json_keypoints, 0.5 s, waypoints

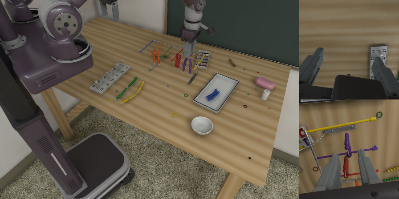R 542 -295 964, 0 0 -100, -96 -27 0, 34. L 444 167 1032, 0 0 -100, 0 -100 0, 94. Base. Camera -143 -786 1478, 47 53 -70, 73 -68 -3
{"right": {"points": [542.1, -294.9, 1083.8, 567.8, -287.5, 963.7, 515.7, -302.0, 963.8]}, "left": {"points": [443.8, 167.4, 1152.0, 443.5, 110.5, 1032.0, 443.5, 224.5, 1032.1]}, "base": [0.0, 0.0, 0.000]}

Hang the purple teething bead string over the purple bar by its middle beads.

{"right": {"points": [488.2, -310.4, 1158.0, 531.4, -297.9, 1037.8, 443.5, -322.3, 1038.3]}, "left": {"points": [443.6, 167.4, 1152.2, 443.4, 110.4, 1032.2, 443.4, 224.4, 1032.2]}, "base": [0.3, 0.1, 0.000]}
